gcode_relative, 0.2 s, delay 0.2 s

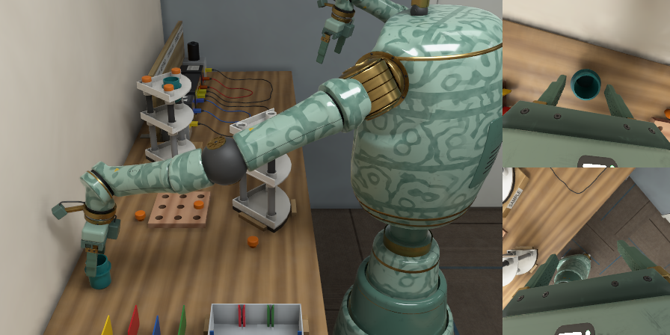R 419 -309 337, 27 0 -96, 0 -100 0, 110. L 524 596 71, 18 12 -98, 57 -82 0, 72. Base. Camera -344 1190 850, 51 -71 -48, -82 -58 -2

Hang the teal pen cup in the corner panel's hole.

G4 P0
